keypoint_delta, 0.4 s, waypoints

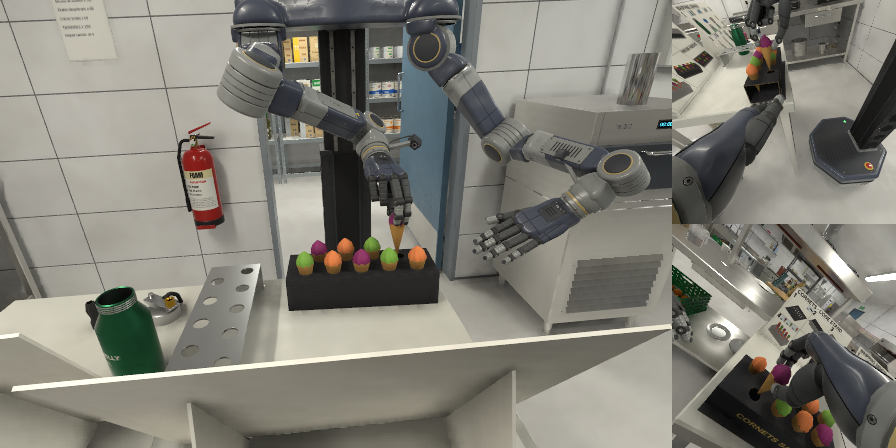R 110 285 666, 6 91 -41, 16 -41 -90, 28, tips 14 24 125, 23 67 125, 6 67 126, -10 42 57, -22 42 52. L 368 377 710, -17 89 43, 95 3 31, 28, tips 55 -104 74, 26 -140 101, 5 -154 102, -17 -145 97, -40 -123 85. Base. Camera 434, -2 40 92, 100 4 0

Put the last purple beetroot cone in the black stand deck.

R502546501499494485495505511t500507499i500498500m500495499r500500500l500500500 L500500500504500501496500498i500497496m500501500r500500500 B500500500
